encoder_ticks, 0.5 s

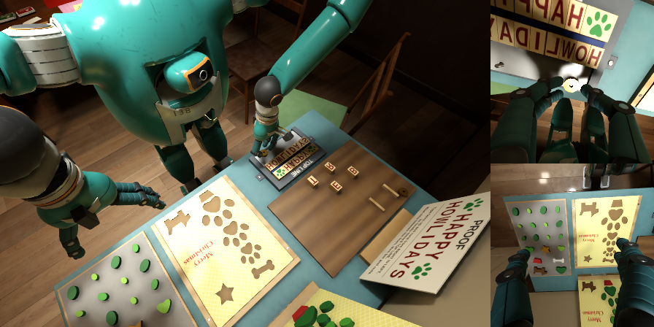R joints 114 90 -91 121 111 -86 -38, 371 -289 265, 0 0 -100, 0 100 0, 126, tips 0 -75 146, 12 74 147, -12 74 147. L joints 110 50 -116 130 -100 52 24, 305 121 50, -1 -1 -100, 21 -98 1, 25, tips 0 21 146, 12 -21 147, -12 -21 147. Torso joints 477. Base. Camera 617 -188 664, -43 32 -85, 63 78 -3
3343,3078,1018,3426,3311,1072,1617,126,0,-75,146,12,74,147,-12,74,147,3294,2617,727,3532,909,2635,2317,25,0,21,146,12,-21,147,-12,-21,147,477,0,0,2048

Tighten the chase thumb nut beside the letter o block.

3341,3076,1017,3425,3310,1073,1616,126,0,-75,146,12,74,147,-12,74,147,3251,2633,774,3528,903,2678,3023,25,0,21,146,12,-20,147,-12,-21,147,477,0,0,2048
